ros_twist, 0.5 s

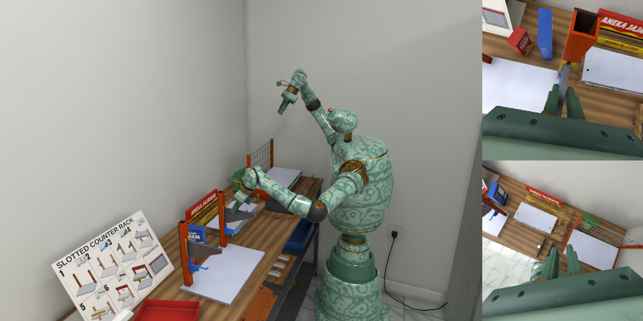R 426 -140 581, 48 1 -88, 33 -93 17, 16. L 605 380 222, 48 -14 -87, -28 -96 0, 15. Base. Camera 333 1688 900, 17 -93 -31, -99 -17 -3

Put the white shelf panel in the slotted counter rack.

right_twist: {linear: {x: 0.086, y: 0.017, z: -0.193}, angular: {x: 0.43, y: 0.14, z: -0.80}}
right_gripper: {position: 0.016}
left_twist: {linear: {x: -0.017, y: -0.066, z: 0.067}, angular: {x: -0.21, y: 0.03, z: 0.42}}
left_gripper: {position: 0.015}
cmd_vel: {linear: {x: 0.000, y: 0.000}, angular: {z: 0.000}}
